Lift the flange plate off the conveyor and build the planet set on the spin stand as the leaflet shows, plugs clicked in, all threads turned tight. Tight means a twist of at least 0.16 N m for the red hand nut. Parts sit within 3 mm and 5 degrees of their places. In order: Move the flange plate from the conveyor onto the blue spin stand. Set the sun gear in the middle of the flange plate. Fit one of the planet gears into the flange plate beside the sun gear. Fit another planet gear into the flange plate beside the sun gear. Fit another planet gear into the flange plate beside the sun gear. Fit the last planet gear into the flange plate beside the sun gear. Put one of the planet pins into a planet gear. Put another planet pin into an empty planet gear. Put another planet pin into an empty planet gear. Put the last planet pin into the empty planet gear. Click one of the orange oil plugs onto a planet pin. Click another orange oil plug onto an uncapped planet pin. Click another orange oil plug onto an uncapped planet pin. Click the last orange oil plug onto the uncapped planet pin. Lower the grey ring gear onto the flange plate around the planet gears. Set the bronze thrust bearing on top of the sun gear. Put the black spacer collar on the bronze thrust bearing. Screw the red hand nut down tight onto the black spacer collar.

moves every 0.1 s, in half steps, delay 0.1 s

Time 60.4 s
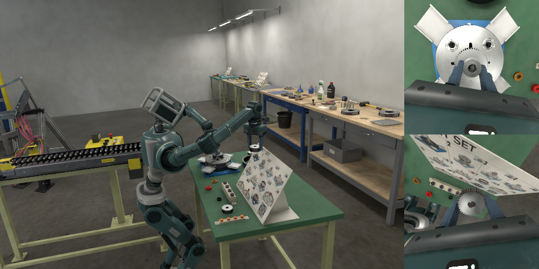C517 R564626581500600500574500432055e504602549 L518675703527596499496500400035e459603763

L498506500
L498506500
L498504500
L498504500
L498506500
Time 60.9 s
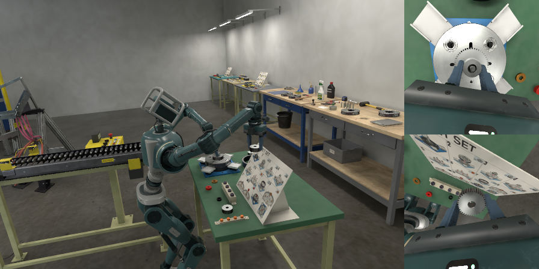C517 R564626581500600500574500432055e504602549 L518678703527596499496500400035e461604762

L498506500
L498506500
L498506500500500500500
L498506500
L498504500
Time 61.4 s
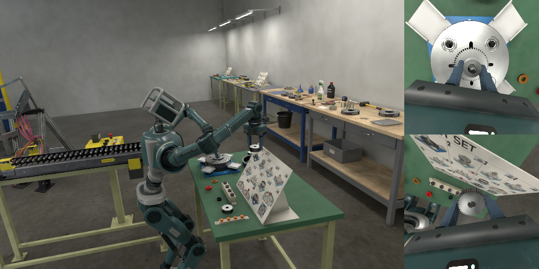C517 R564626581500600500574500432055e504602549 L518682703526596499496500400035e462605762

L498504500
L498506500
L496506501
L496506501e502498493
L498506500
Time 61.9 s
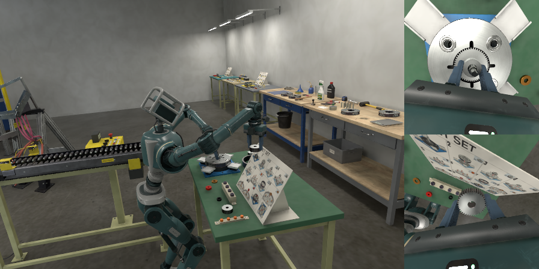C517 R564626581500600500574500432055e504602549 L518684703527596499496500400035e463607762

L498506500
R500496500
hold
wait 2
L498494500500500500500
hold
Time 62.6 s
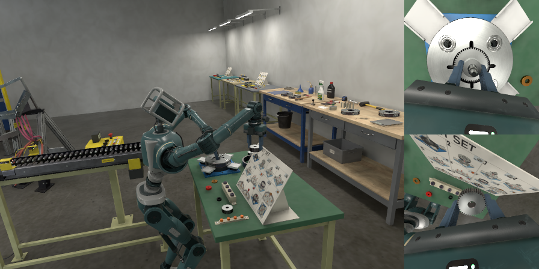C517 R564626581500600500574500432055e504602549 L518685703526596500496501400035e463606762

L500494500
hold
L498494500
hold
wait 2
R494508524500510500500 L498500500500500500512
